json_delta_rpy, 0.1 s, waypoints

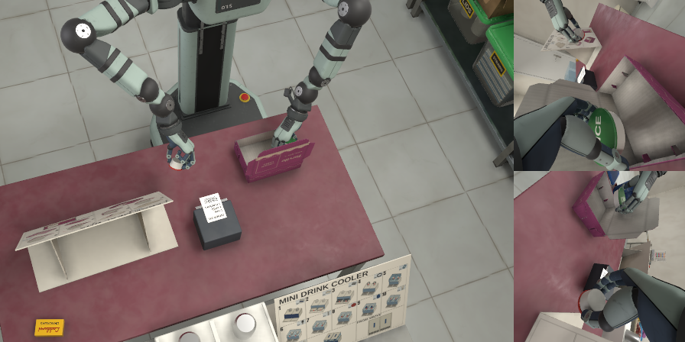R 467 -301 142, 33 -41 -85, 57 80 -17, 32, tips 12 17 104, 20 61 105, 5 62 105, -8 36 48. L 496 45 99, 28 11 -95, -38 93 0, 72, tips 12 7 104, 17 -79 106, 3 -75 106, -11 -75 102. Base. Camera 1289 -558 1876, -37 25 -90, 36 93 11

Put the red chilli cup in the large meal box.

{"right": {"position": {"x": -0.2, "y": -0.2, "z": -0.4}, "rotation": {"roll": -0.4, "pitch": -0.2, "yaw": 0.0}, "grip": 0.23, "thumb": {"thumb_x": -0.1, "thumb_y": 5.9, "thumb_z": -1.0}, "index": {"index_x": 0.0, "index_y": -2.2, "index_z": -0.5}, "middle": {"middle_x": 0.0, "middle_y": -4.0, "middle_z": -0.9}, "ring": {"ring_x": 0.0, "ring_y": -0.9, "ring_z": 0.8}}, "left": {"position": {"x": -0.9, "y": -2.7, "z": -7.1}, "rotation": {"roll": -0.1, "pitch": -0.2, "yaw": 0.2}, "grip": 0.72, "thumb": {"thumb_x": -1.2, "thumb_y": -7.9, "thumb_z": 0.9}, "index": {"index_x": -0.1, "index_y": 0.6, "index_z": 0.1}, "middle": {"middle_x": 0.8, "middle_y": 6.2, "middle_z": -1.2}, "ring": {"ring_x": 0.2, "ring_y": 3.0, "ring_z": 0.0}}, "base": {"forward": -0.1, "left": 0.1, "turn_left": 0.0}}
